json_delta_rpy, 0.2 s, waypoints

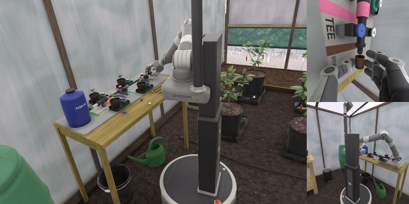R 571 -566 52, 77 -17 -62, 60 -13 79, 22, tips 0 -18 177, 30 32 178, 0 27 177, -30 32 178. Base. Camera -314 1226 794, 39 -79 -47, -91 -39 -11

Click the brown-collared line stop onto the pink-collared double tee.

{"arm": {"position": {"x": -0.7, "y": 1.9, "z": -1.2}, "rotation": {"roll": 0.7, "pitch": 0.0, "yaw": -0.5}, "grip": 0.05, "thumb": {"thumb_x": 0.0, "thumb_y": 12.4, "thumb_z": -4.2}, "index": {"index_x": 0.0, "index_y": 0.9, "index_z": 0.8}, "middle": {"middle_x": 0.0, "middle_y": -17.2, "middle_z": -5.9}, "ring": {"ring_x": 0.0, "ring_y": 0.4, "ring_z": 0.2}}}
